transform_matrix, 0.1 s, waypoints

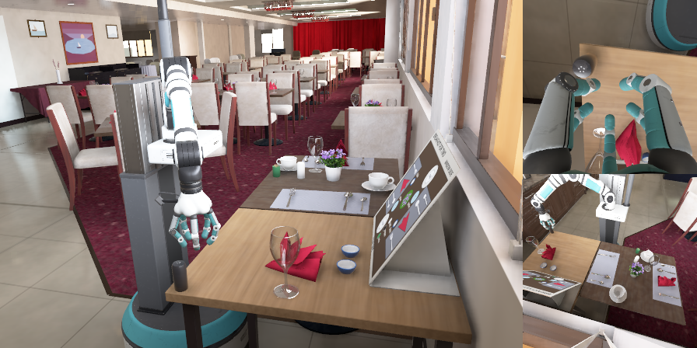R 383 -574 131, 0 1 -100, 74 68 0, 58, tips 0 -37 146, 35 -11 147, 21 30 146, -22 30 146, -35 -11 146. Base. Camera 885 -1552 659, -28 91 -30, 96 28 -4
matrix: -0.676 0.737 -0.002 0.383 0.737 0.676 0.008 -0.574 0.007 0.004 -1.000 0.131; gripper: 0.058; thumb: 0.000 -0.037 0.146; index: 0.035 -0.011 0.147; middle: 0.021 0.030 0.146; ring: -0.022 0.030 0.146; little: -0.035 -0.011 0.146
base: 0.000 0.000 0.000

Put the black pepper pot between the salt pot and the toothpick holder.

matrix: -0.682 0.732 -0.009 0.360 0.732 0.682 0.001 -0.611 0.006 -0.006 -1.000 0.133; middle: 0.020 0.029 0.146
